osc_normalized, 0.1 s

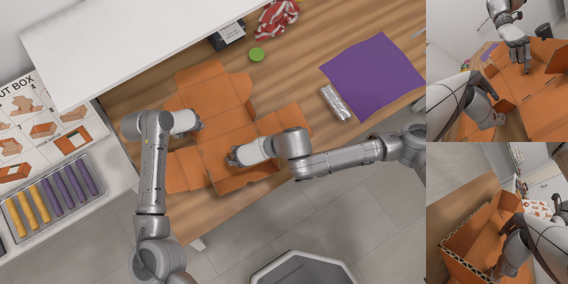R 623 -36 15, 45 -5 -89, 13 99 1, 56, tips 11 1 134, 13 100 135, 7 47 79, -11 43 70. L 757 69 58, 8 -12 -99, 15 98 -10, 18, tips 15 -26 134, 17 -75 135, 7 -47 80, -11 -44 71. Base. Camera 362 193 1136, 29 -14 -95, -53 -85 -3

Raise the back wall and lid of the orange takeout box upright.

[0.000, 0.000, 0.000, 0.000, 0.000, 0.000, -0.09, 0.000, 0.000, 0.000, 0.000, 0.000, 0.000, 0.000, 0.000, 0.000, 0.000, 0.000, 0.000, 0.000, 0.000, 0.000, 0.000, 0.000, 0.000, 0.64, 0.000, 0.000, 0.000, 0.000, 0.000, 0.000, 0.000, 0.000, 0.000, 0.000, 0.000, 0.000, 0.000, 0.000, 0.000]
